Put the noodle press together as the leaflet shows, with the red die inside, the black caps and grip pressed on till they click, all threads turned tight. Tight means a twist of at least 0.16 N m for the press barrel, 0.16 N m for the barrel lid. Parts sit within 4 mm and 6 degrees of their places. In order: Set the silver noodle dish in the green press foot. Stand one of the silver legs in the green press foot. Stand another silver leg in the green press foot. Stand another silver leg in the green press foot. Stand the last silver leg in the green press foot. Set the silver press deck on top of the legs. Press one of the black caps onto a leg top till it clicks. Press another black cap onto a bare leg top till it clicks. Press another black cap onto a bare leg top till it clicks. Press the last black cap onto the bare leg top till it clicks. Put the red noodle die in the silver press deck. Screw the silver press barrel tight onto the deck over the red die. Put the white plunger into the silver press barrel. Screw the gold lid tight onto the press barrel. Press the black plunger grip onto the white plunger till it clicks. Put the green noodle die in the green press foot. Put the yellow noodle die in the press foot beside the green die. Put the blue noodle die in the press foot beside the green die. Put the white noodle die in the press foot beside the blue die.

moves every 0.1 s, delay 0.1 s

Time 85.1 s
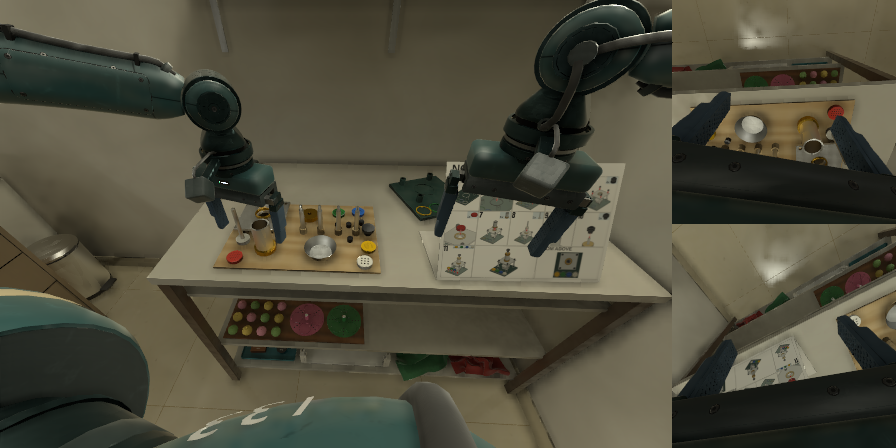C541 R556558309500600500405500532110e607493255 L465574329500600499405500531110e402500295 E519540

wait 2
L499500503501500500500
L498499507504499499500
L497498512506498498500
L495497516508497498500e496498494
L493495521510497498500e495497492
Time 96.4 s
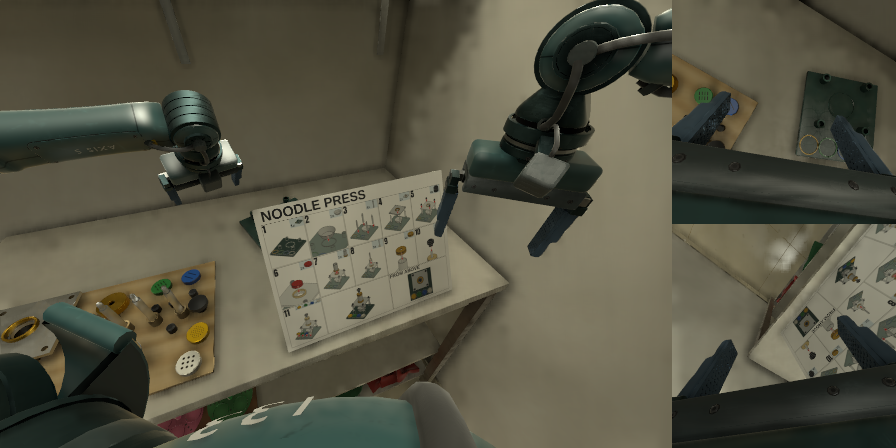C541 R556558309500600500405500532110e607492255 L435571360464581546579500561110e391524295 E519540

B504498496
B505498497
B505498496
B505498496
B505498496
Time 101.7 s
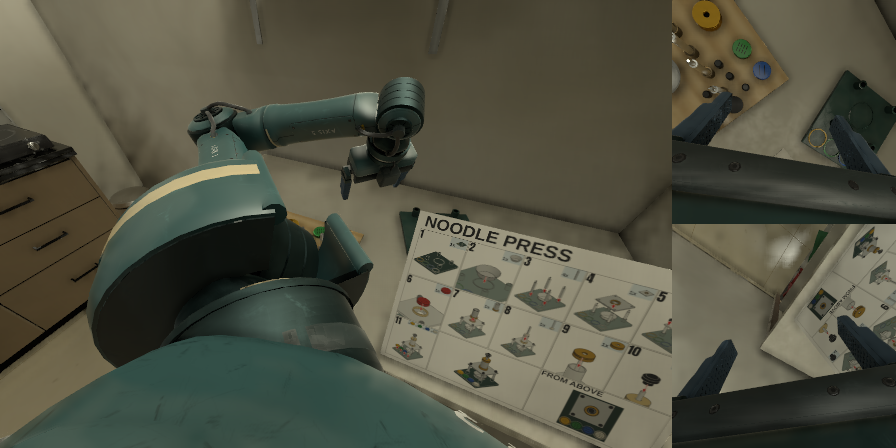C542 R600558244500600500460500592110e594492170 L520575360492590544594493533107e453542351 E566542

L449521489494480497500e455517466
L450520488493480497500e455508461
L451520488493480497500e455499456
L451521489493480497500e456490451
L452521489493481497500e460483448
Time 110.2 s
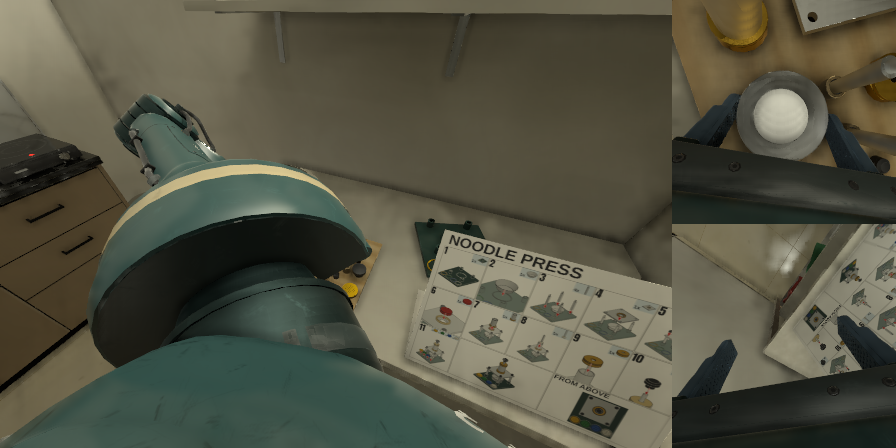C542 R600558244500600500460500592110e594492170 L470638361472587541582499558090e436533340 E566542

L499452499
L502447500e477484470
L507447502500501501500e482489475
L520453505500506500500
L534463509500512500500
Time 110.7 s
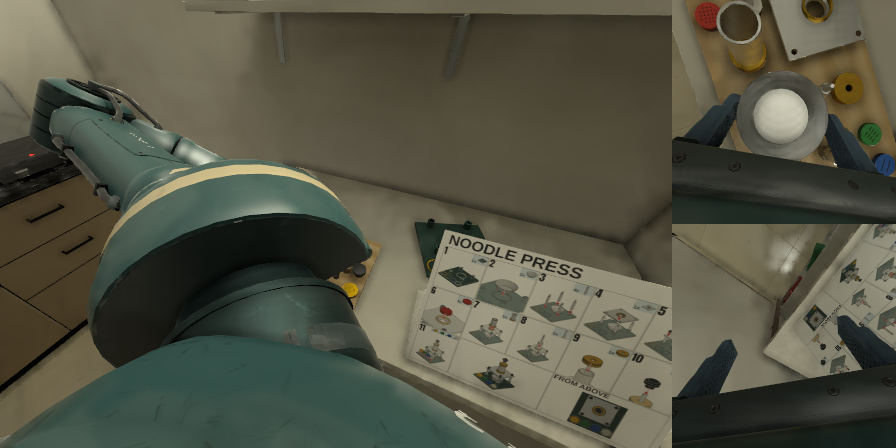C542 R600558244500600500460500592110e594492170 L471613361472587541582500557090e424525326 E566542

L546479512500518500500
L553493514500522500500
L556503514500523500500
L556507514500522500500
L556507514501521499500
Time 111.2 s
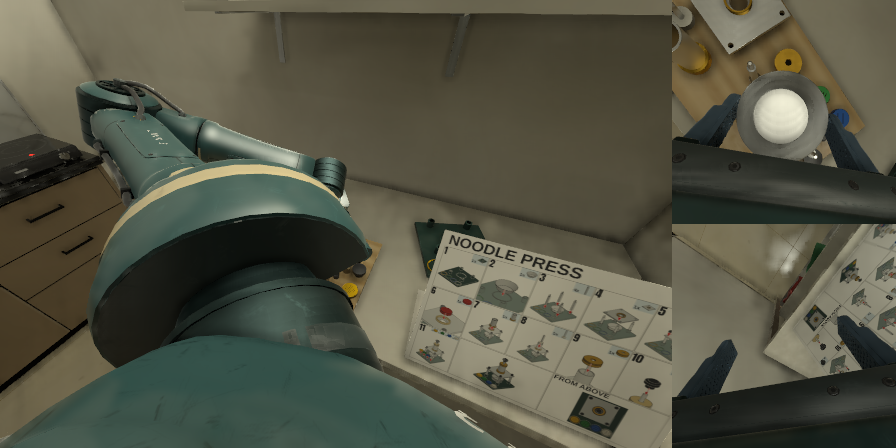C542 R600558244500600500460500592110e594492170 L495603367486587547596500527090e432528337 E566542

L556507513501521499500
L556507512500521500500
L556508512500521500500
L556507512500521499500
L555507512500521499500
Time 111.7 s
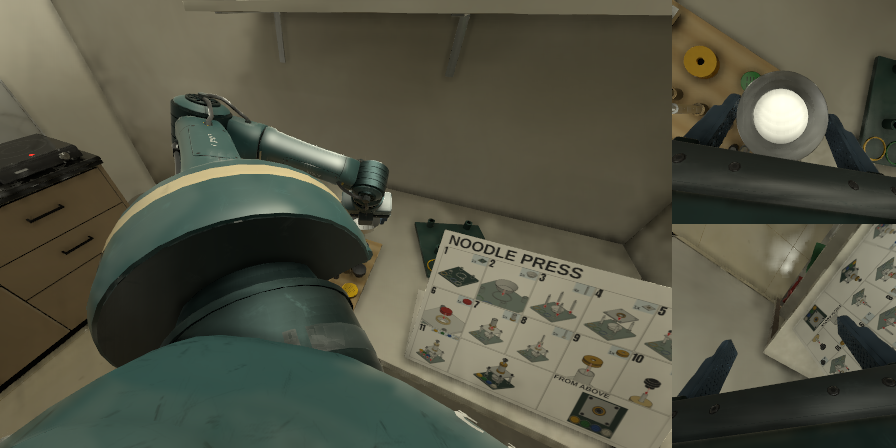C542 R600558244500600500460500592110e594492170 L525608375506587549599500488090e451536351 E566542

L555507512500521499500
L555507511501521499500
L555507511501521500500e534511509
L554507511500521500500e536509507
L555506512500521499500e537508505
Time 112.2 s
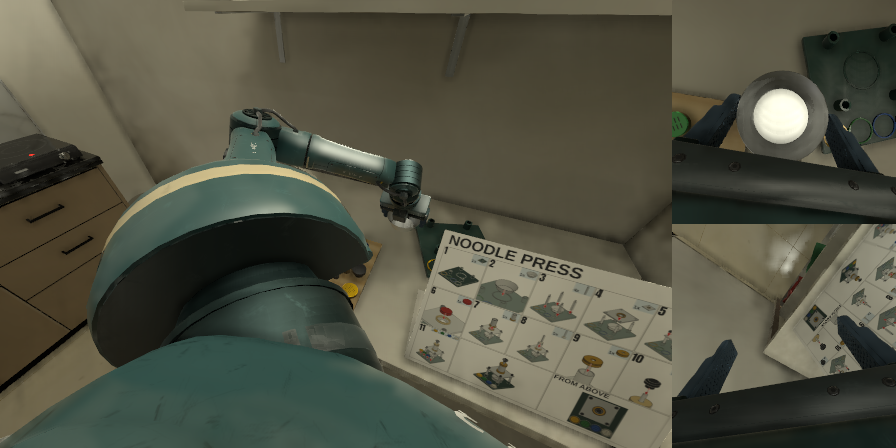C542 R600558244500600500460500592110e594492170 L555612381525587543587500451090e469543357 E566542

L554507511500521499500e538509503
L554508511501521500500e542508501
L553510511501522500500
L551515510500523499500
L546523509500522499500
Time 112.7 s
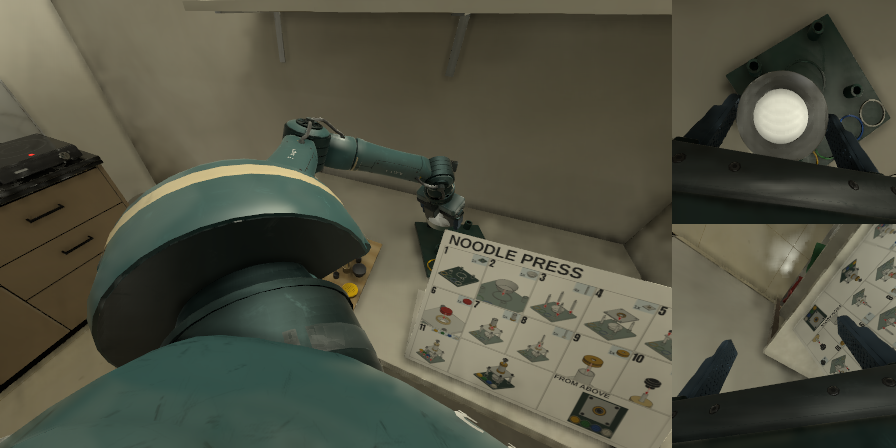C542 R600558244500600500460500592110e594492170 L585617386539587530561500421090e492548358 E566542

L533530507500514499500
L521533505
L509528504
L502520502
L499510502
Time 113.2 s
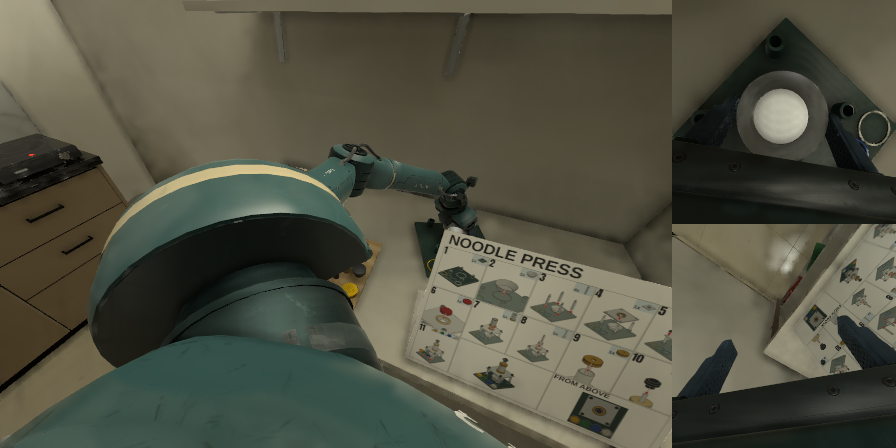C542 R600558244500600500460500592110e594492170 L601631389546587520542499409090e510557353 E566542

hold
hold
hold
L499501500
L500504499
L500506499
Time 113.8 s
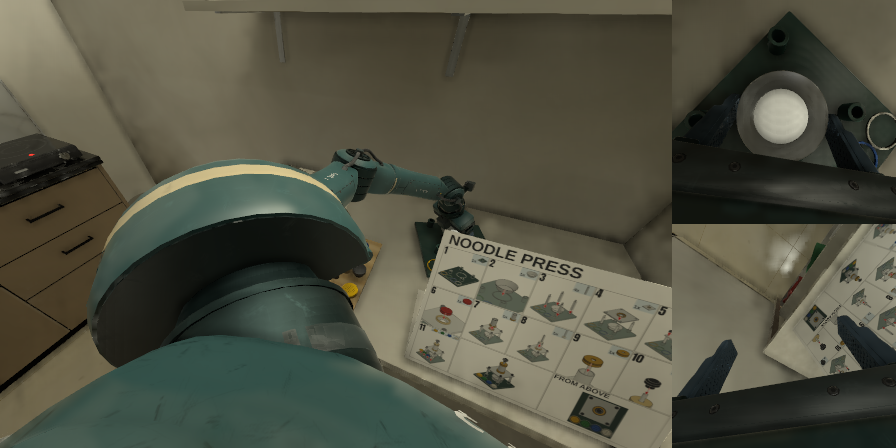C542 R600558244500600500460500592110e594492170 L601634390546587520543499410090e511559352 E566542

L500506499
L500505500
L500505500
L500505500
hold
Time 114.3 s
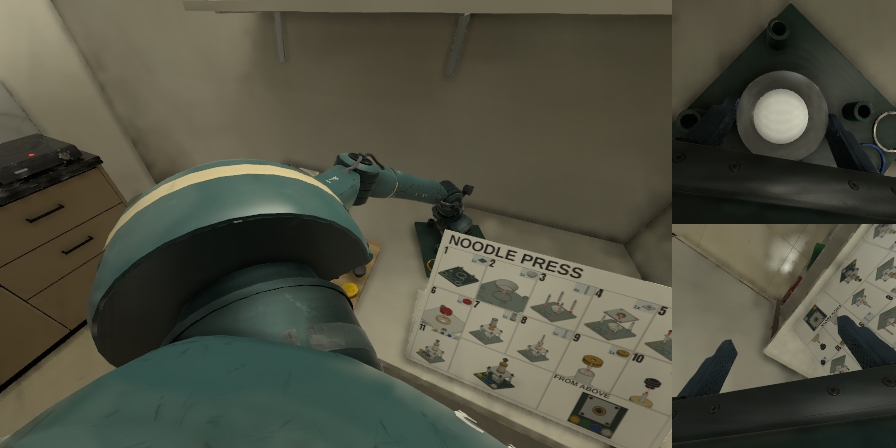C542 R600558244500600500460500592110e594492170 L601638389546587520543499410090e512560351 E566542

hold
L500501500500501501512
L500502500
L500501500500500500500
hold
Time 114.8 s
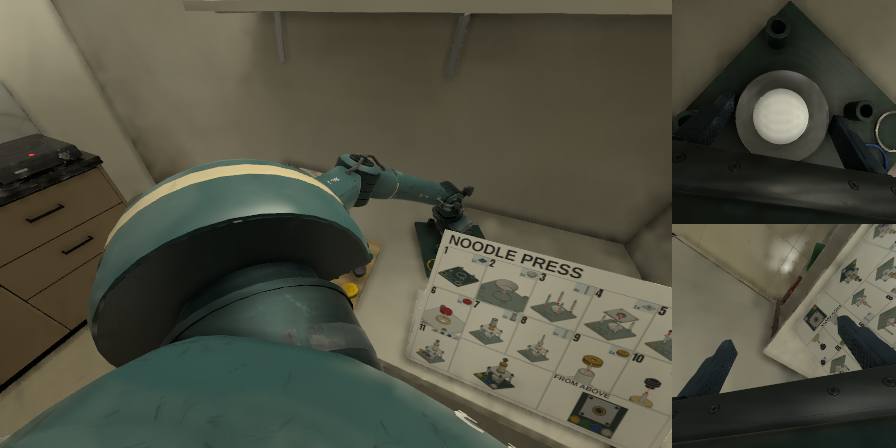C542 R600558244500600500460500592110e594492170 L601638389545587520542499409102e512561351 E566542

hold
hold
L500490500
L499478499
L491467497
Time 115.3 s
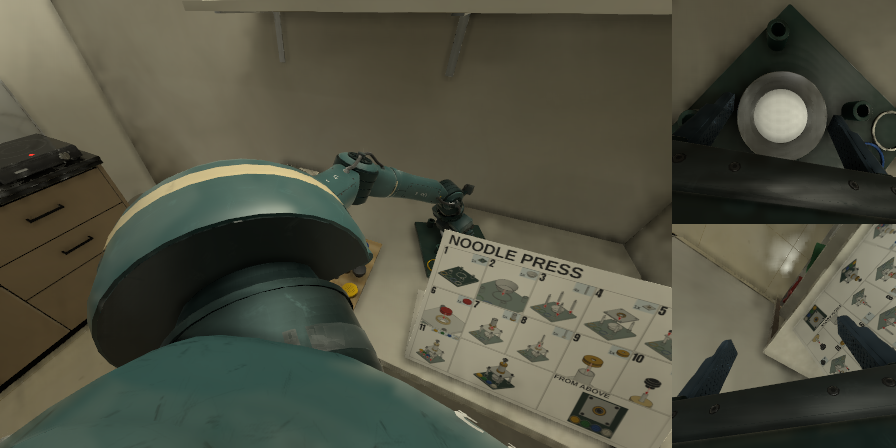C542 R600558244500600500460500592110e594492170 L601635389546587520542499409102e512560351 E566542

L482464495500502500460
L475470492499512499460
L472479489498524498460
L466487486498530497460
L461489484498531497460
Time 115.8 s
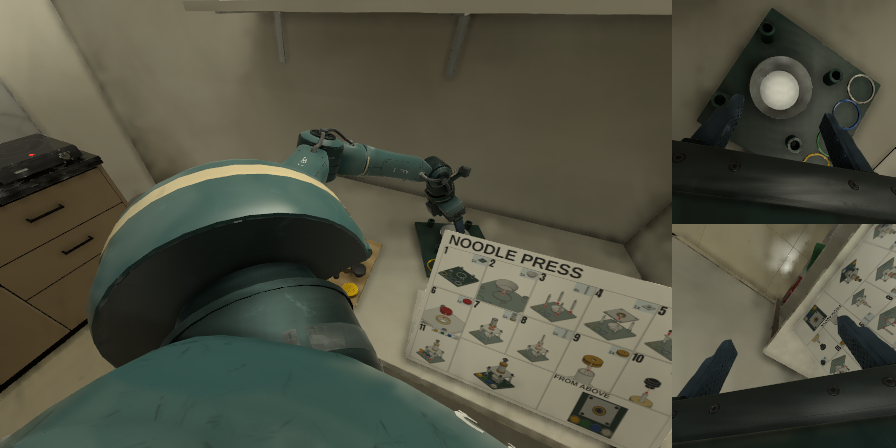C542 R600558244500600500460500592110e594492170 L589620385551586508521497402078e495552357 E566542

L456490483498531497460
L454491482498531497467
L452492482498531497500
L451492482498532497500
L451492482498532496500
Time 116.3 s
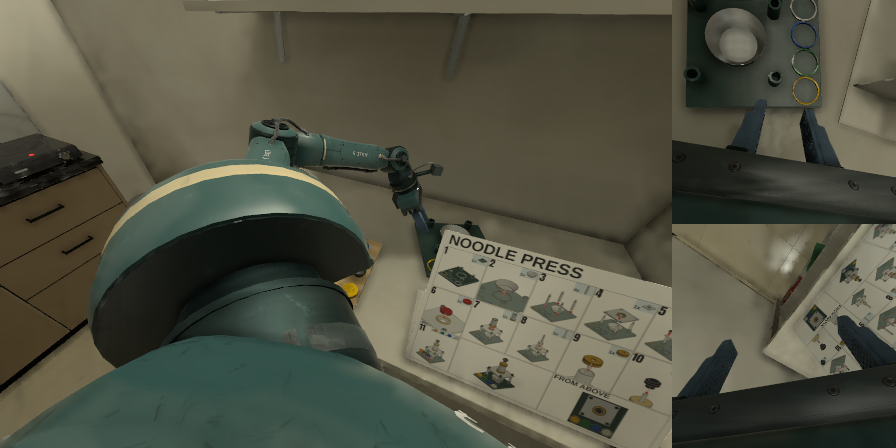C542 R600558244500600500460500592110e594492170 L565615376550583476465494406033e474547358 E566542

L451491482498531496500
L450491483498531497500
L449492483498531497500
L450493484498531497500
L450492485498531497500
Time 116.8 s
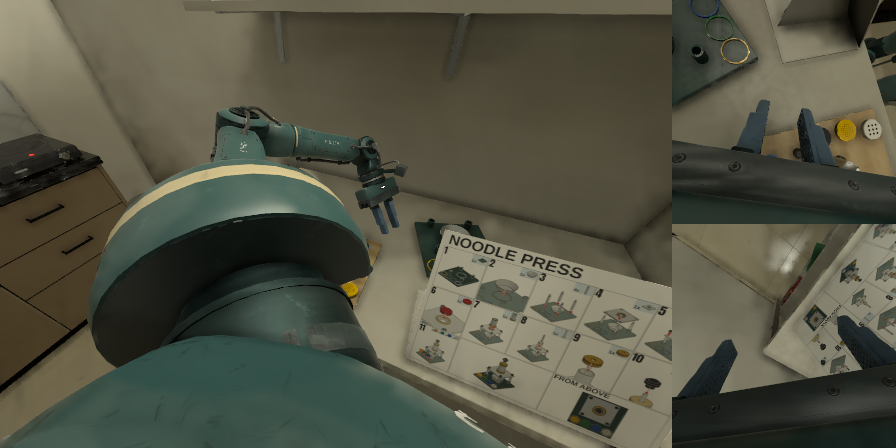C542 R600558244500600500460500592110e594492170 L538611367534579449420496440032e462541355 E566542

L454494486498531498500
L459496488498530498500
L465499490498524498500
L471503492499517499500
L480507494499509499500
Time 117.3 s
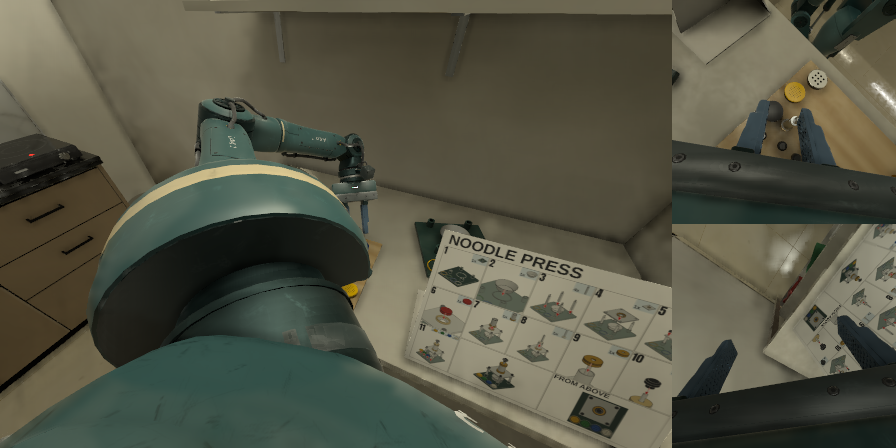C542 R600558244500600500460500592110e594492170 L516608360508577436401499486032e457538353 E566542

L488509497
L494507499
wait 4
L501500500
hold
L501500500
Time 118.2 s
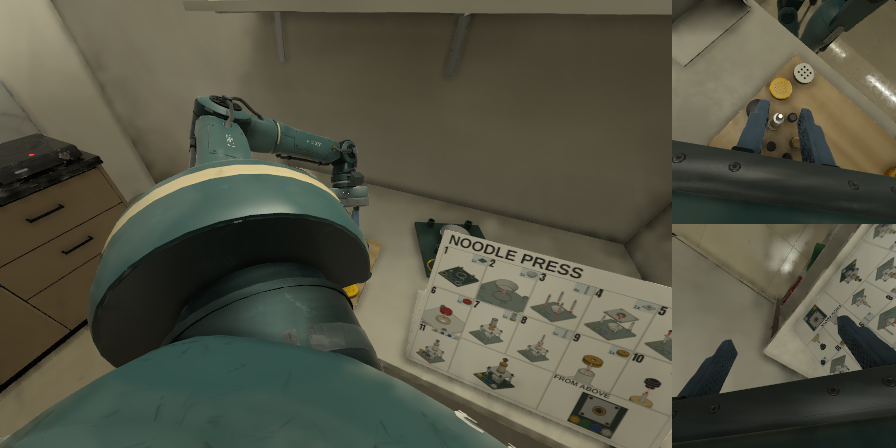C542 R600558244500600500460500592110e594492170 L512611359506576435400499491032e455536353 E566542

hold
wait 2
L500509500
L500518500
L500525500500500501500
L500527501
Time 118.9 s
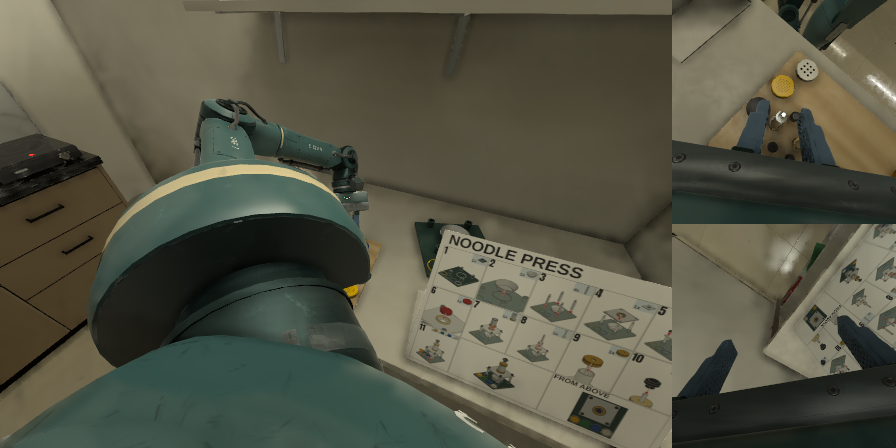C542 R600558244500600500460500592110e594492170 L512616359506576435400499491032e457538353 E566542

L500528501
L500527500501500500500
L500522500
L499516500
L499508501
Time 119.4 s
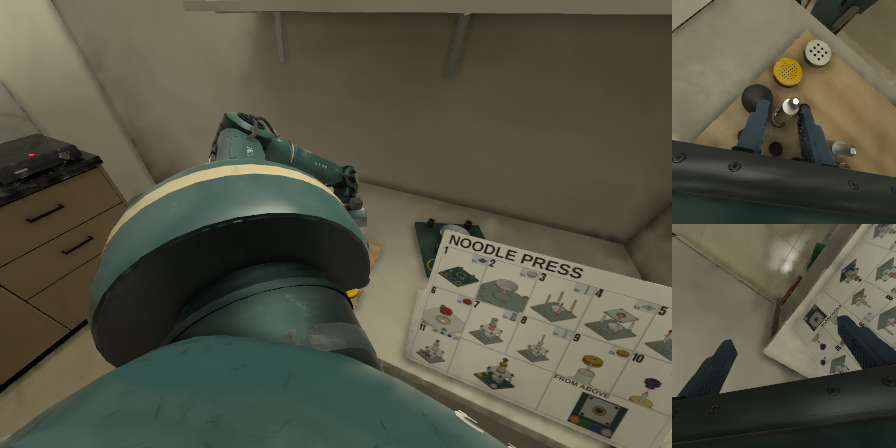C542 R600558244500600500460500592110e594492170 L512630359505576436400499491032e462544355 E566542

hold
L500500500
L500500500500500500468
L500500500
hold
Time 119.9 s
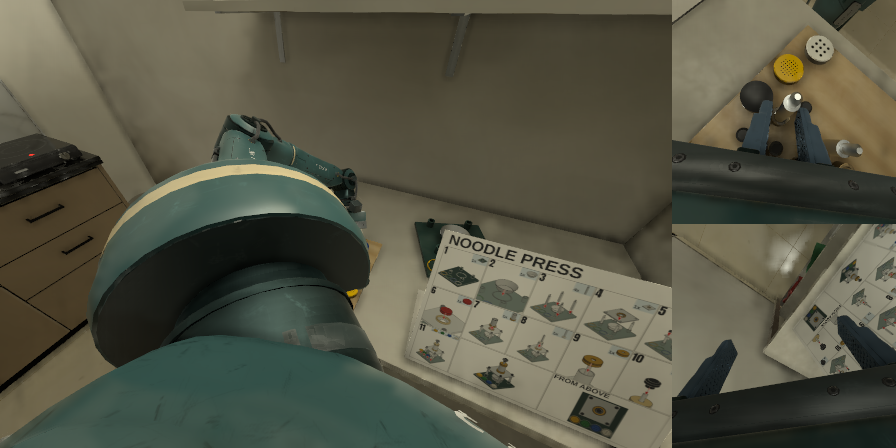C542 R600558244500600500460500592110e594492170 L512631359505576436400499491021e462545355 E566542

hold
hold
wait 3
L500489500
L500478500
L500465500
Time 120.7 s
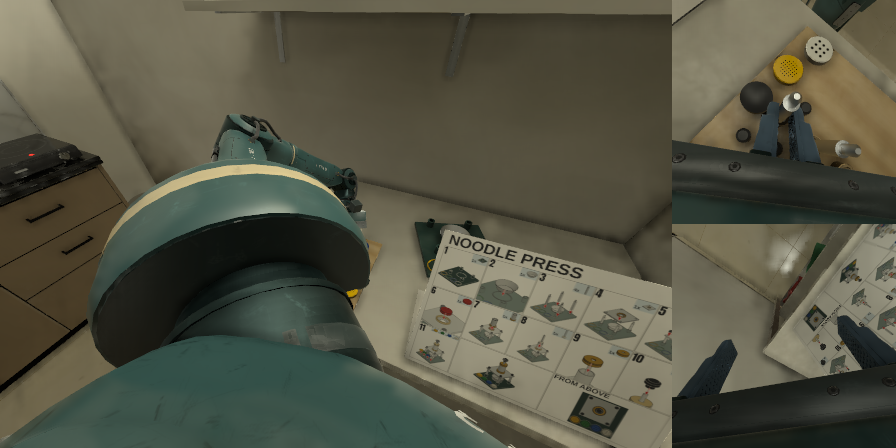C542 R600558244500600500460500592110e594492170 L512629359505576436400499491012e462544355 E566542

L500457500
L500456500
L500460500
L500468500
Re500499500 L500477500e493498497
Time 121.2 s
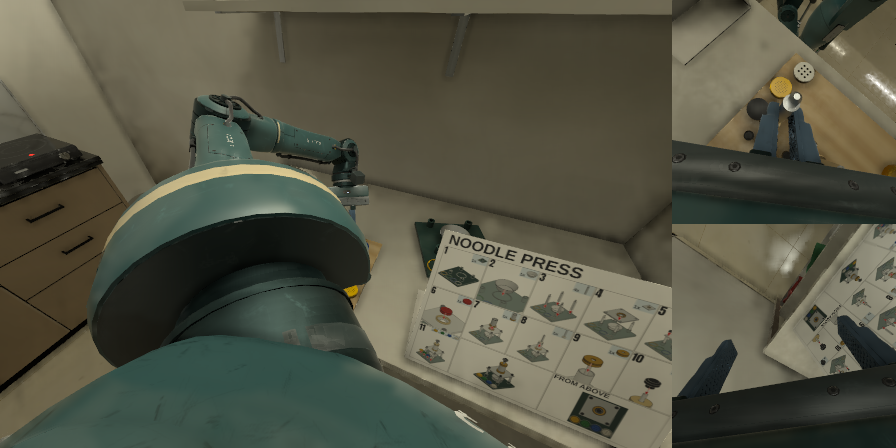C542 R600558244500600500460500592110e594492170 L512608359505577436400499491012e455535352 E566542

L500488500
L501496500
hold
hold
L500500500
B502500500
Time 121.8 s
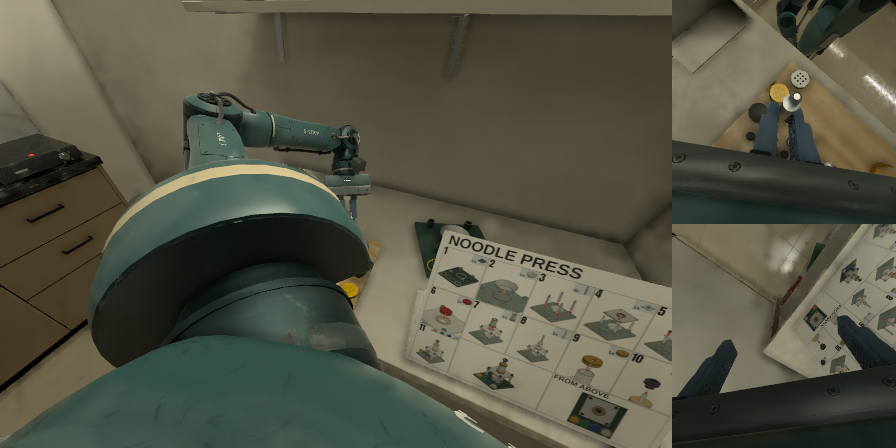C542 R600558244500600500460500592110e594492170 L512602359505576436400499491012e453535352 E566542

B503500500
hold
hold
hold
B501499500
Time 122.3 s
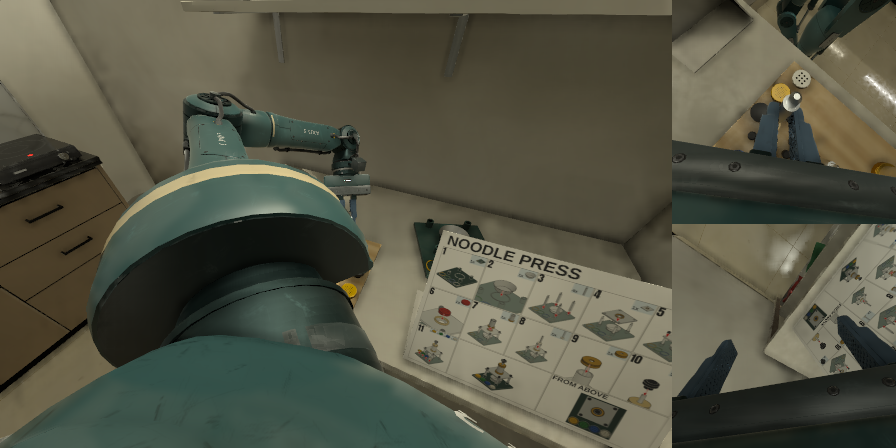C542 R600558244500600500460500592110e594492170 L512602359505576436400499491012e453535352 E566542

hold
B502500500
B502500500
B503500500
B503499500
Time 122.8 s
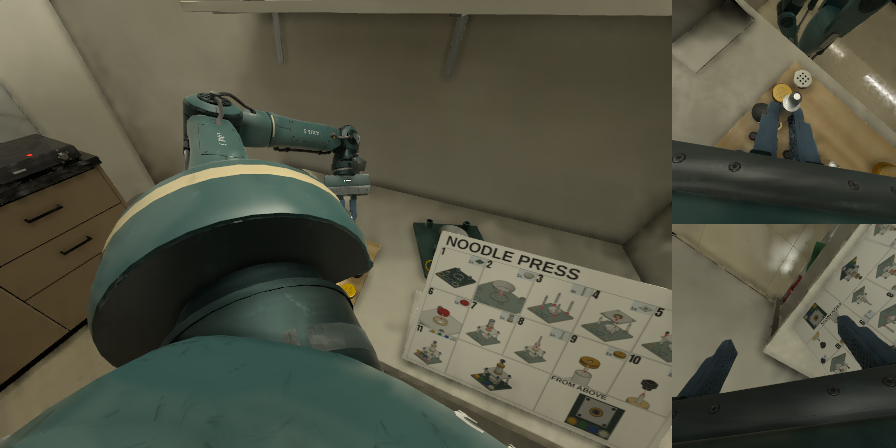C542 R600558244500600500460500592110e594492170 L512602359505576436400499491012e453535351 E566542

B504499500
B504499500
B504500500
B504500500
B504499500
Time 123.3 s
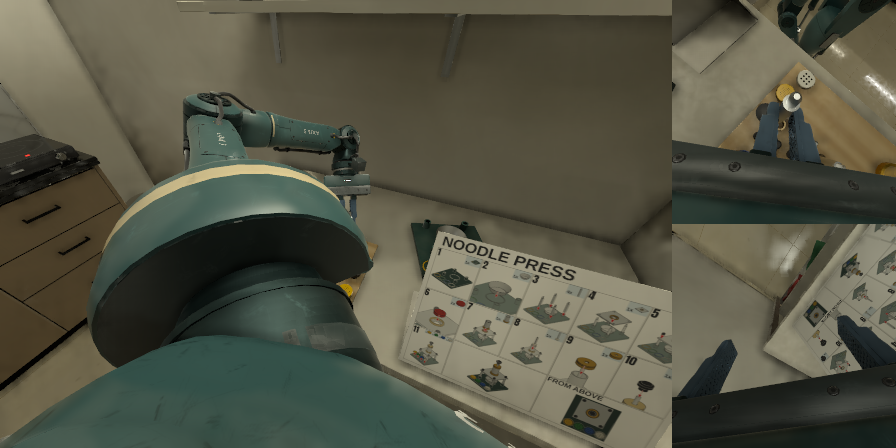C542 R600558244500600500460500592110e594492170 L512602359505576436400499491012e453535351 E566542

B504499500
B505499500
B505499500
B505499500
B505500500
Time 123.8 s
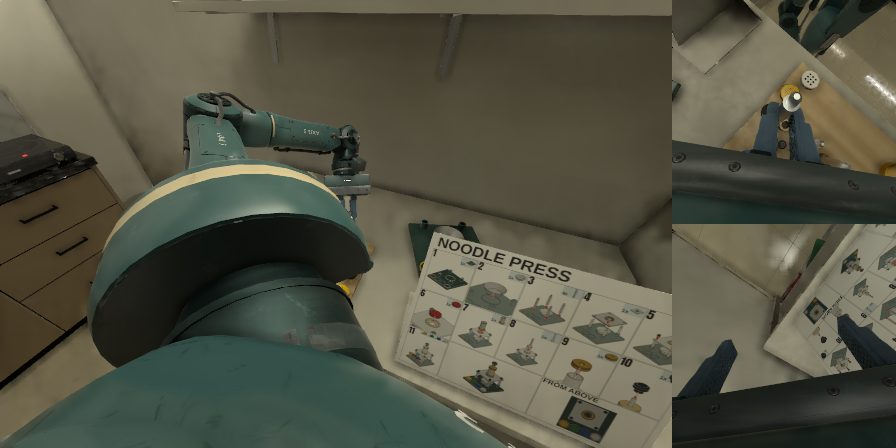C542 R600558244500600500460500592110e594492170 L512602359505576436400499491012e452535351 E566542

B505500500
B506499500
B506499500
B505499499
B505499499
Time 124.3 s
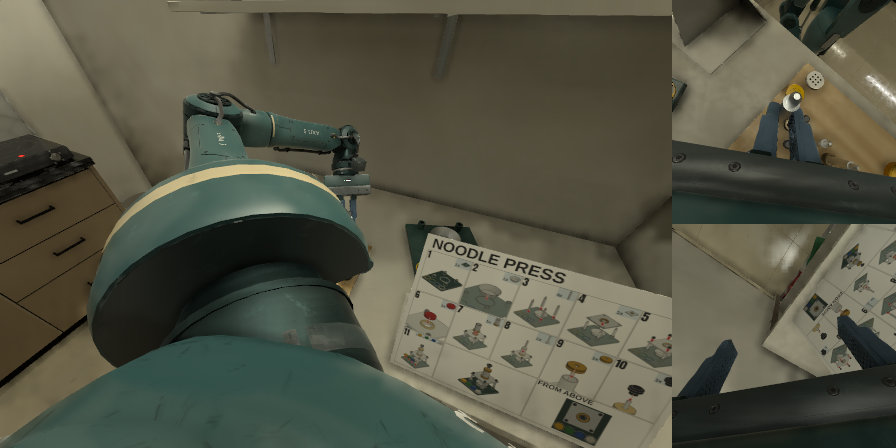C542 R600558244500600500460500592110e594492170 L512602359505576436400499491012e452535351 E566542

B505499500
B505499500
B505499500
B505499500
B505500500
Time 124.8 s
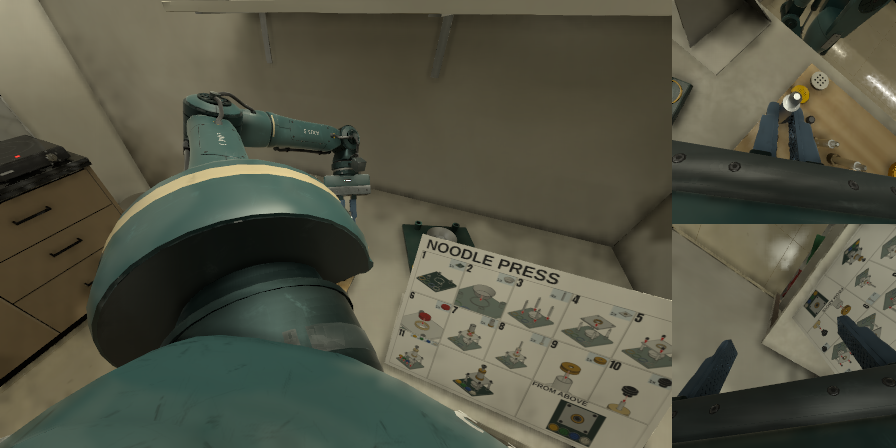C542 R600558244500600500460500592110e594492170 L512602359505576436400499491012e453535351 E566542

B505500500
B504499500
B504499500
B504499500
B504500500
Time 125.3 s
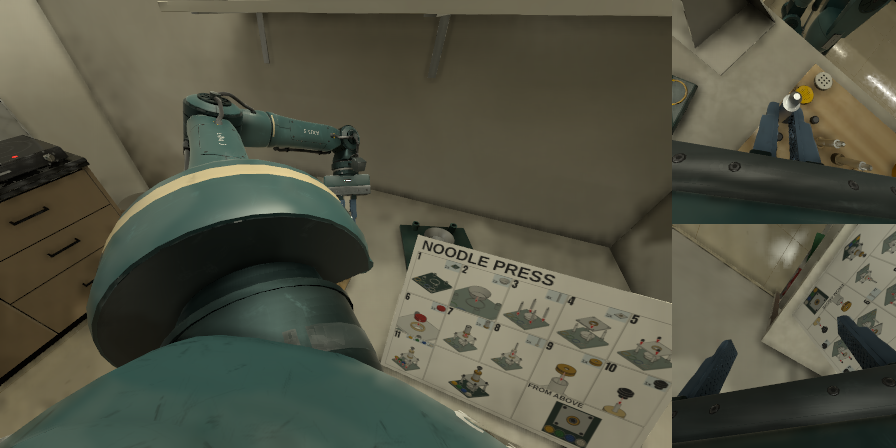C542 R600558244500600500460500592110e594492170 L512602359505576436400499491012e453535352 E566542

B503500500
B502500500
B502499500
hold
B502500500
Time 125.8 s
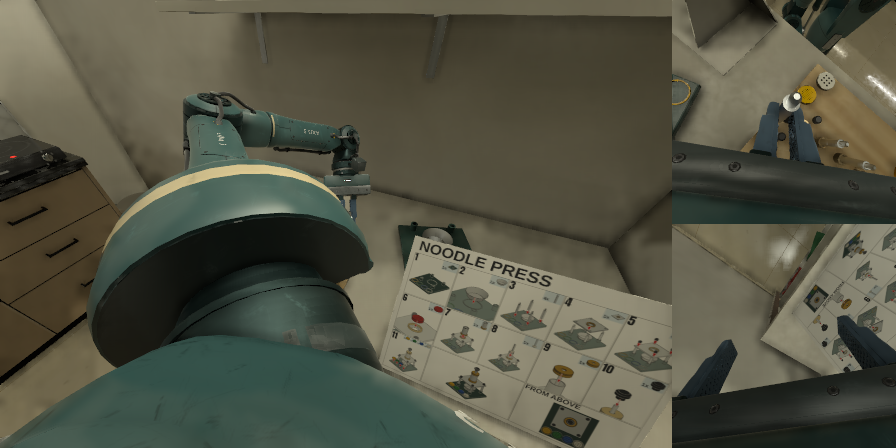C542 R600558244500600500460500592110e594492170 L512602359505576436400499491012e453535352 E566542

hold
hold
hold
hold
hold
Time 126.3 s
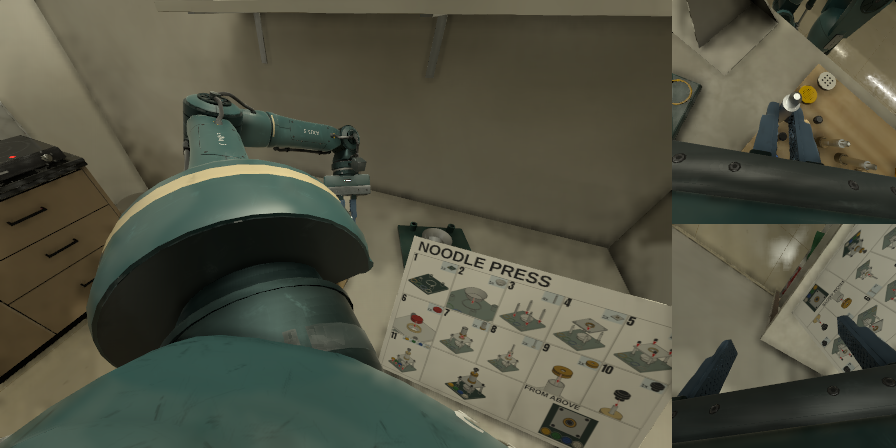C542 R600558244500600500460500592110e594492170 L512602359505576436400499491012e453535352 E566542

L501499501
L504491502
L510484504500498500500
L521485507500490500500
L532492511500482500500
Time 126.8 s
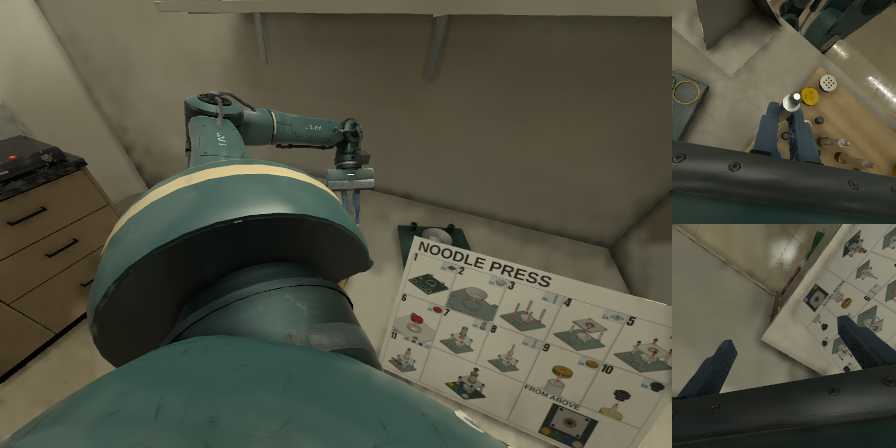C542 R600558244500600500460500592110e594492170 L515598361507577436401499488012e453535352 E566542

L540500515500475500500
L544505517500470500500
L548509519500468500500
L551512521500468499500
L552513523501468499500
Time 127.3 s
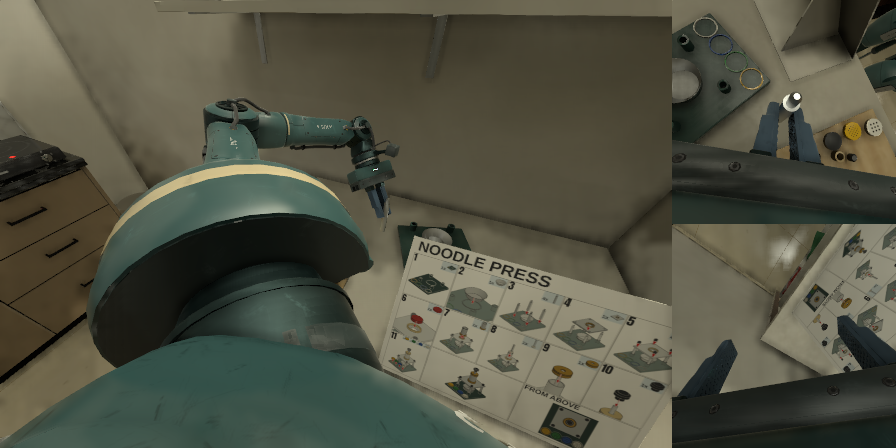C542 R600558244500600500460500592110e594492170 L538600369536577447419498441012e459539354 E566542

L552513523501468500500
L552512523500468500500
L551512523500468500500
L550513524501468500500
L550513525501468500500e529508504
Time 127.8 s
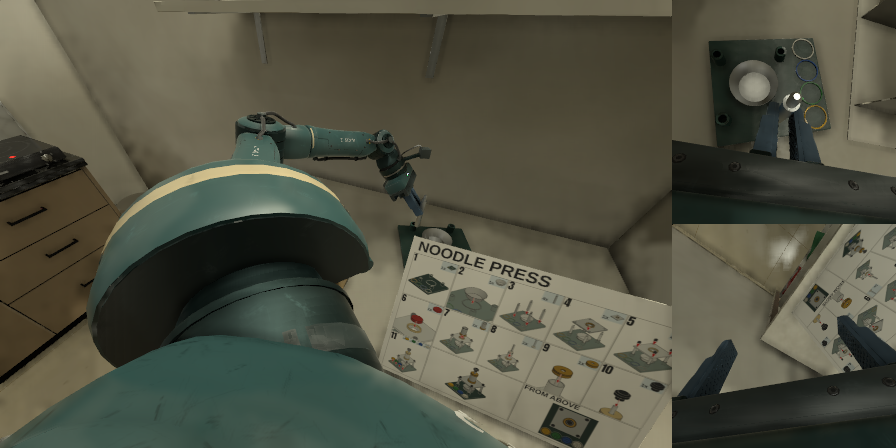C542 R600558244500600500460500592110e594492170 L566607382559577476465498406012e469545357 E566542

L549513525501468500500e533508503
L547512524501468500500e537507502
L542513522501468500500e538507500
L538512520501469500500
L531513516501475500500
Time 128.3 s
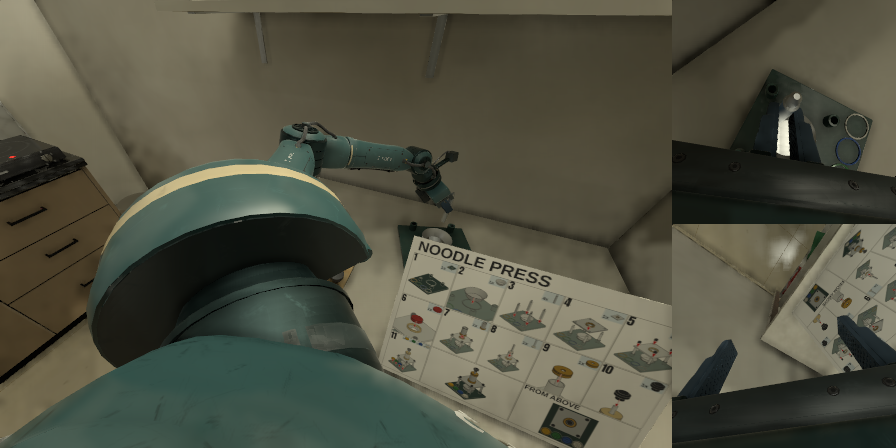C542 R600558244500600500460500592110e594492170 L590613394562577513523498403012e488549358 E566542

L525513513501483499500
L517514509501491500500
L510514505
L504509502
hold
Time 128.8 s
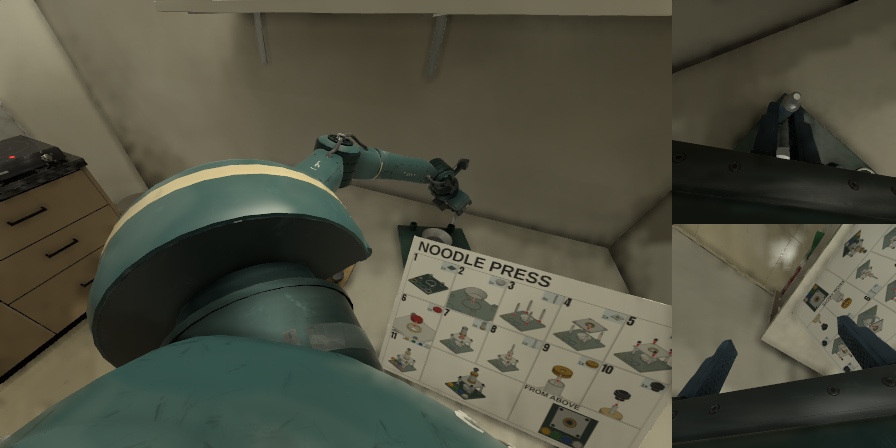C542 R600558244500600500460500592110e594492170 L600620399558577527543499410012e503553355 E566542

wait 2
L500500500
hold
L500502500
L500505500
L501506500
L501505500
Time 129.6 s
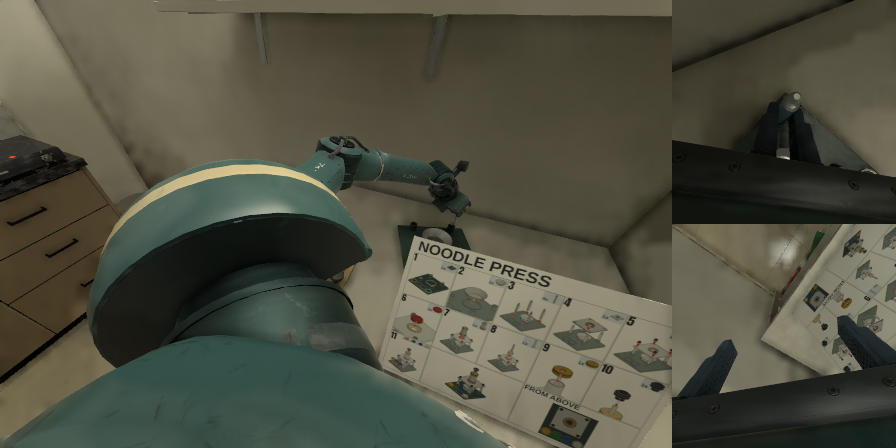C542 R600558244500600500460500592110e594492170 L600622399558577527543500410012e504554355 E566542

L500505499
L500506499
L500507499
L500506499
L500506499
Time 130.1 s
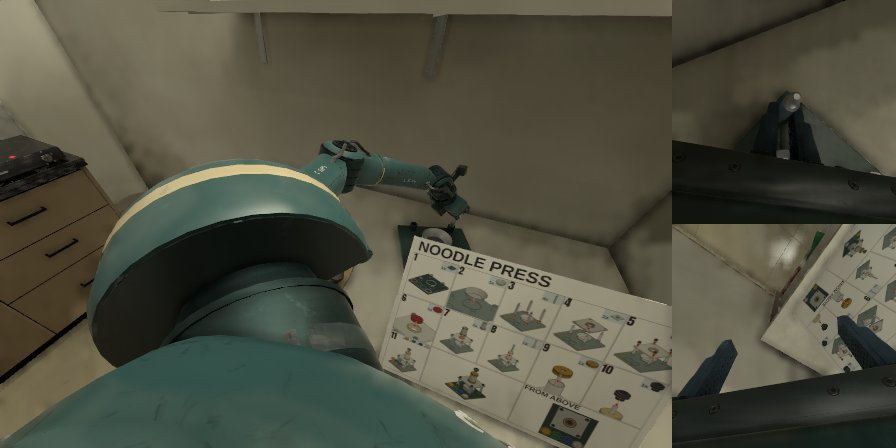C542 R600558244500600500460500592110e594492170 L601625399558577527543500410012e505556354 E566542

L500506499
L500506499
L500505499
L500505499
L500506499
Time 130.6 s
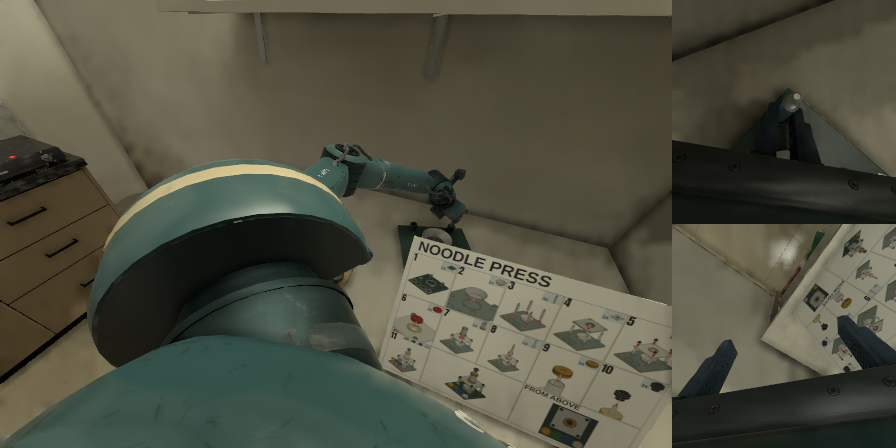C542 R600558244500600500460500592110e594492170 L601628399558577527543500410012e506557354 E566542

L500505499
hold
hold
L500501499499500500513
hold
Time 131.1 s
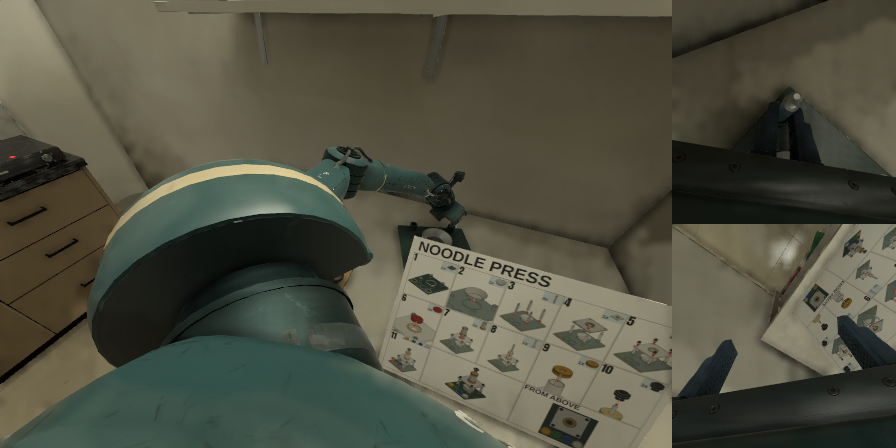C542 R600558244500600500460500592110e594492170 L601629399558577527543500410012e507558353 E566542

L500501500
hold
hold
hold
hold
hold
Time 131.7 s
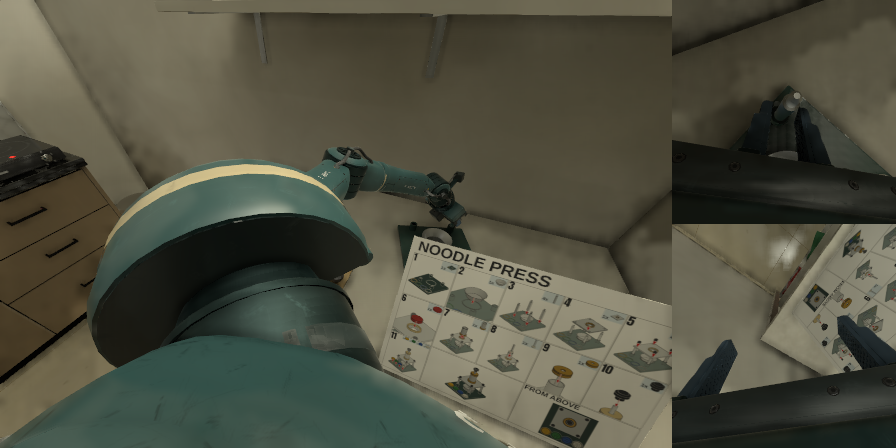C542 R600558244500600500460500592110e594492170 L601630399558577527543499410025e507559353 E566542

L499499500
hold
L499500500
hold
hold
L500498500
